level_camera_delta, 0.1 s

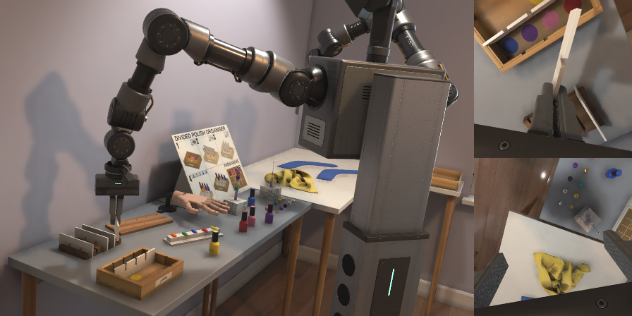R 320 241 1942, 0 100 0, -99 0 -10, 110. L -276 497 1268, 1 100 -3, -95 0 -31, 3. Base. Camera 628, 2 23 97, 99 -10 0

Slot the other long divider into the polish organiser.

R500500500 L526503482500519500497 B500500500
